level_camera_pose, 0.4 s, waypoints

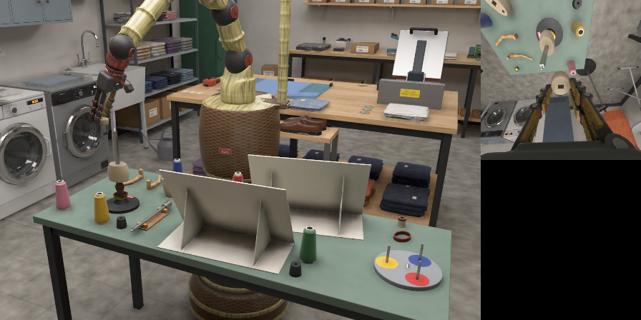R -502 429 1593, -39 90 18, -45 -2 -89, 40. Base. Camera 805, 0 35 94, 100 -1 0
R374607648461590518455498411040 B500500500

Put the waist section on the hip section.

R380608652459590516463499407030
